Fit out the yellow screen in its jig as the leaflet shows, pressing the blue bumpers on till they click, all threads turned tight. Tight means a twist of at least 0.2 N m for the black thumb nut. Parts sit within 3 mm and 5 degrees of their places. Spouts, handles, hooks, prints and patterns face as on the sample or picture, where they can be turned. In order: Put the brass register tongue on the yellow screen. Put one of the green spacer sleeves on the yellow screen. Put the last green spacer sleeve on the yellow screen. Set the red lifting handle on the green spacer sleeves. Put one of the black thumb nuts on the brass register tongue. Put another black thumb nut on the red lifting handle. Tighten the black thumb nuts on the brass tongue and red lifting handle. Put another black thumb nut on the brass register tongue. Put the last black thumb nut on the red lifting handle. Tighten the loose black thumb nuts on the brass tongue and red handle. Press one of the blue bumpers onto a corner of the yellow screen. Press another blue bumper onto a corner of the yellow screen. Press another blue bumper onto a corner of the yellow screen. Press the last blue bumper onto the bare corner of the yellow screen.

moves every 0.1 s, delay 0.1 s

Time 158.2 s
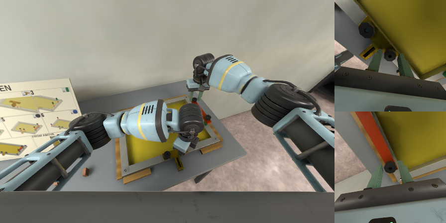C548 R539608375498600500401498484039e576551307 L518618305500600500551499586039e441574303 E500548

L500500500500500500500
R500500500500500500500
R500501500 L500501500
R500502500 L499503499
hold
hold
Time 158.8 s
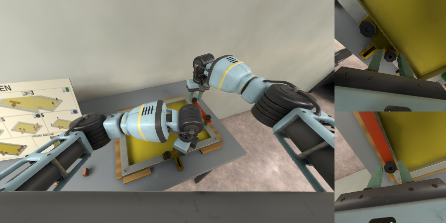C548 R539608375498600500401498484039e575552307 L517619305500600500551499586039e441575302 E500548

R500500500500500500484 L500500500500500500484
hold
hold
R500500500 L500500500
R500500500500504500500 L500500500500504500500
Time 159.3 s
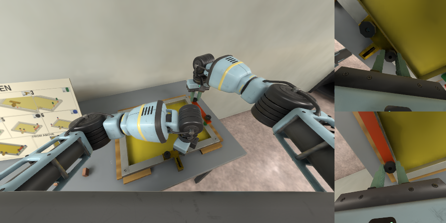C548 R539608375498600500401498484027e575552307 L517619305500600500551499586027e441575302 E500548

R500500500500523500494 L500500500500523500494
R500500500500544500500 L500500500500544500500
R500500500500554500500 L500500500500554500500
R499500500500556500500 L500500500500556501500
R499500500500556500500e499505499 L500500500500556501500
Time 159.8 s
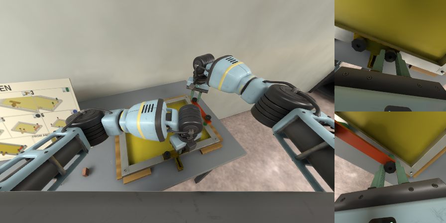C548 R539608375498600500417499555027e576552307 L517619305501600500596499529026e440569304 E500548

R499500500500556500500 L500500500500557501500
R499500500500557500500 L500500500500557501500
R499500500500557500500 L500500500500556501500
R499500500500556500500 L500500500500556501500
R499500500500553500500 L500500500500554501500
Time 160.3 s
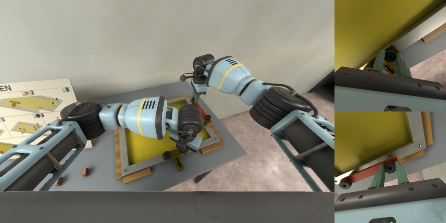C548 R539608375499600500506500600027e575554306 L517619305501600500573499431026e439563306 E500548

R499500500500541500500 L500499500501541501500
R499500500500527500500 L500499500501527501500
R499500500500520500500 L500499500501520501500
R499500500500519500500 L500499500501519500500
R499500500500518500500 L500499500501519500500
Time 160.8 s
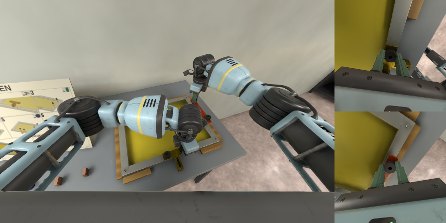C548 R539608375499600500558501582027e575555306 L517619305501600500526500403026e440561307 E500548

R499500500500518500500 L500499500501519500500
R499500501500518500500 L500499500501518500500
R499500501500519500500 L500499500501518500500
R499500500500519500500 L500499500501518500500
R499500500500519500500 L500499500501519501500
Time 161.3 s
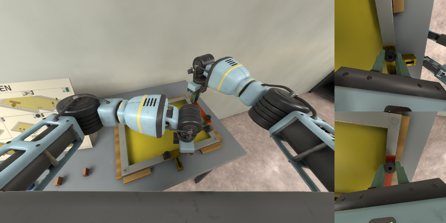C548 R539608375499600500582501557027e575555306 L517619305501600500492500400026e440559307 E500548

R499500500500518500500 L500499500501519501500
R499500500500521500500 L500499500500521500500
R499500500500534500500 L500499500500533500500
R499500500500545500500 L500499500500545500500
R499500500500539500500 L500499500500540500500
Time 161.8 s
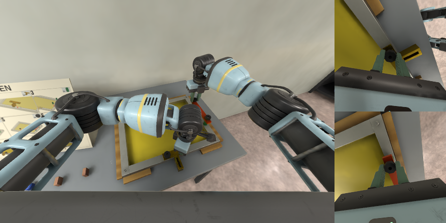C548 R539608375499600500600501505027e575556306 L517619305500600500440500420026e440557308 E500548

R499500500500527500500 L500499500500527500500
R499500500500520500500 L500499500500520500500
R500500500500518500500 L500499500500518500500
R500500500500518500500 L500499500500518500500
R500500500500521500500 L500499500500521500500
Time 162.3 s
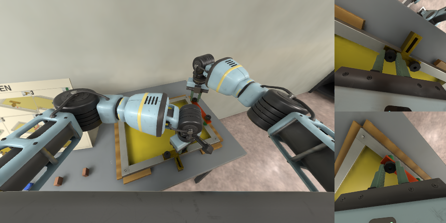C548 R539608375499600500593501464027e575556306 L517619305500600500413501451026e440555308 E500548

R500500500500534500500 L500499500500534500500
R500500500500548500500 L500499500500548500500
R500500500500555500500 L500499500500555500500
R500500500500556500500e497506499 L500499500500556500500
R500500500500557500500 L500499500500557500500
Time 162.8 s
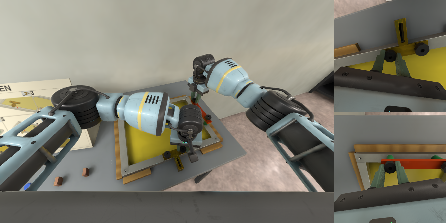C548 R539608375499600500535500406027e574558306 L517619305501600500406501534026e441553308 E500548

R500500500500556500500 L500499500500556500500
R500500500500556500500 L500499500500556501500
R500500499500553500500 L500499500500553501500
R500500499500534500500 L499499500500533500500
L499499500501512500500
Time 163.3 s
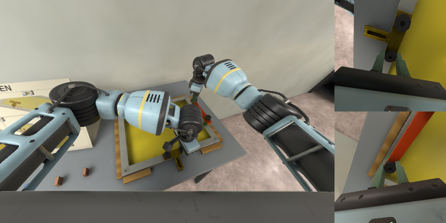C548 R539608375498600500447499415027e573560306 L517619305501600500468500595026e441551308 E500548

R500499499500502500500
hold
hold
R500499500500500500512 L500499500501499500512
hold
hold
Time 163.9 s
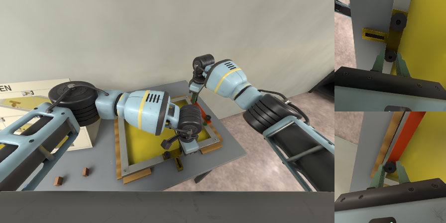C548 R539608375498600500446499416039e573560306 L517619305501600500469500595037e441550309 E500548

L500500500
R500501500500496500500 L500500500500497500500
R500500500500476500500 L500500500500477500500
R500500500500456500500 L500500500500456500500
R500499500500446500500 L500500500500446500500
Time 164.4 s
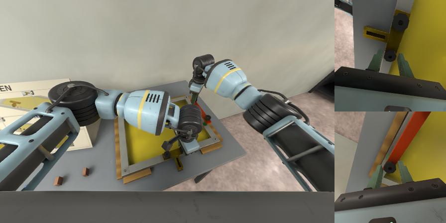C548 R539608375499600500467500406039e573559306 L517619305500600501449500586038e441551309 E500548

R500500500500444500500 L500500500500444500500e500502500
R500500500500444500500 L500500500500443500500
R500500500500444500500 L500500500500444499500
R500499500500443500500 L500500500500444499500
R500500500500443500500 L500500500500444500500
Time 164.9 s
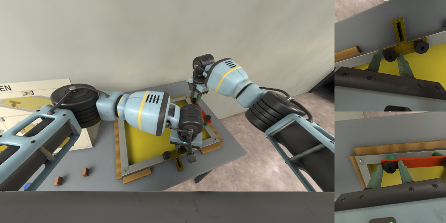C548 R539608375499600500565501424039e574557306 L517619305501600501400501499038e440554308 E500548

R500500501500444500500 L500500500500444500500
R500500501500444500500 L500501500500444500500
R500500500500444500500 L500500500500444500500
R500500500500444501500 L500500500500443499500
R500499500500444500500 L500500500500443499500
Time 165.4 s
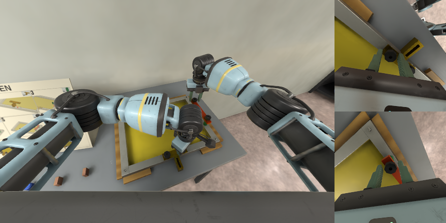C548 R539608375499600500598501518039e575555306 L517618305500600500451500413038e440558308 E500548

R500499500500444500500 L500500500500444500500
R500500500500444500500 L500500500500444500500
R501501500500443500500 L500500499500444500500
R500500500500444500500 L500500500500444500500
R500499500500444500500 L501500500500443500500
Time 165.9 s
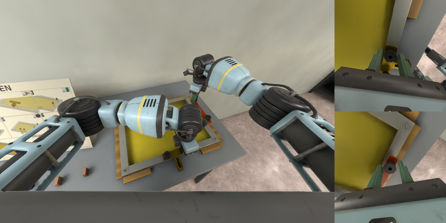C548 R539608375499600500533500594039e575554306 L517618305501600500551500414038e440562307 E500548

R500500500500444500500 L500500500500444500500
R500500500500443500500 L500500500501444500500
R500500500500444500500 L500500500501444500500
R500500500500444500500 L501500500500444500500e501508497
R500500500500444500500 L500500500500444500500
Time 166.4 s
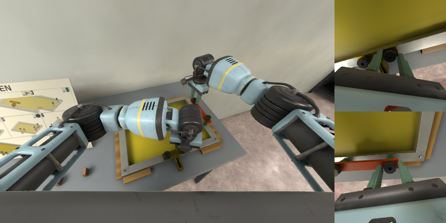C548 R539608375499600501435499576039e576553306 L517619305500600501600500501038e440568305 E500548

R500500500500444500500 L500500500500444500500
R500500500500444499500 L500501500500444500500
R500499501500447499500 L500500500500447499500
R500500500500467500500 L500500500500467500500
L500500500500488500500
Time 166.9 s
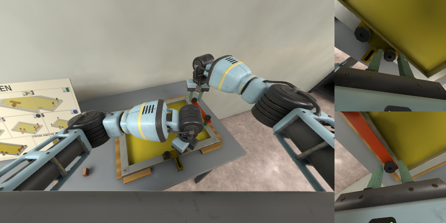C548 R538608375499600501401499488039e576552307 L517619305501600500554499584038e440574303 E500548

hold
R500500500500500500500 L500500500
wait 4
L500501500
hold
hold
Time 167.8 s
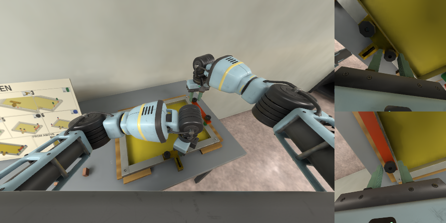C548 R539608375499600501401499484039e576552307 L517619305500600501551499586038e440574303 E500548

hold
R500500500500500500484 L500500500500500500484
hold
hold
hold
